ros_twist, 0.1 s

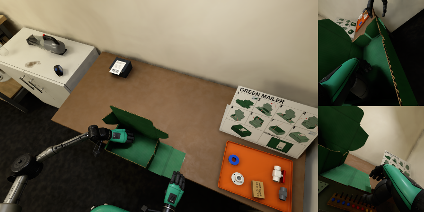R 494 -316 29, 66 10 -75, 75 -19 63, 57, tips 15 11 124, 21 82 125, 4 83 125, -12 83 122, -28 86 109. L 617 11 18, 21 4 -98, -23 97 -1, 63, tips 15 -8 124, 21 -86 125, 4 -86 125, -13 -86 122, -27 -88 109. Base. Camera 386 -350 1027, 44 20 -87, 30 -95 -7

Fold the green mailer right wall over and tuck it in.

right_twist: {linear: {x: 0.070, y: 0.001, z: -0.036}, angular: {x: 0.00, y: 0.00, z: 0.00}}
right_gripper: {position: 0.057}
right_thumb: {thumb_x: 0.000, thumb_y: 0.000, thumb_z: 0.000}
right_index: {index_x: 0.000, index_y: 0.000, index_z: 0.000}
right_middle: {middle_x: 0.000, middle_y: 0.000, middle_z: 0.000}
right_ring: {ring_x: 0.000, ring_y: 0.000, ring_z: 0.000}
right_little: {little_x: 0.000, little_y: 0.000, little_z: 0.000}
left_twist: {linear: {x: 0.000, y: 0.000, z: 0.000}, angular: {x: 0.00, y: 0.00, z: 0.00}}
left_gripper: {position: 0.062}
left_thumb: {thumb_x: 0.000, thumb_y: 0.000, thumb_z: 0.000}
left_index: {index_x: 0.000, index_y: 0.000, index_z: 0.000}
left_middle: {middle_x: 0.000, middle_y: 0.000, middle_z: 0.000}
left_ring: {ring_x: 0.000, ring_y: 0.000, ring_z: 0.000}
left_little: {little_x: 0.000, little_y: 0.000, little_z: 0.000}
cmd_vel: {linear: {x: 0.000, y: 0.000}, angular: {z: 0.00}}
